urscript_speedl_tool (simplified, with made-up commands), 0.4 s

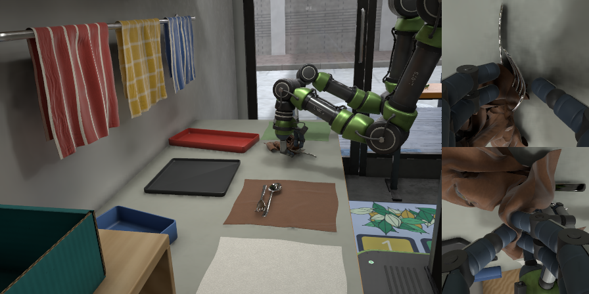R 219 431 1387, -15 79 -60, 93 -10 -36, 0, tips 0 -7 146, 12 5 148, -12 7 148. L 236 481 1310, 35 85 39, -63 52 -58, 30, tips 0 24 145, 12 -23 146, -12 -23 147. Base. Camera 515, -2 33 94, 100 6 0

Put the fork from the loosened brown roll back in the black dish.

right: speedl(in_tool([0.000, 0.000, 0.000, 0.00, 0.00, 0.00]), a=5)
right: rq_move(255)
right: set_thumb([0.000, 0.000, 0.000])
right: set_index([0.000, 0.000, 0.000])
right: set_middle([0.000, 0.000, 0.000])
left: speedl(in_tool([-0.003, 0.000, 0.001, 0.00, 0.00, 0.00]), a=5)
left: rq_move(213)
left: set_thumb([0.000, -0.013, 0.000])
left: set_index([0.000, 0.013, 0.000])
left: set_middle([0.000, 0.013, 0.000])
set_base([0.000, 0.000, 0.000])
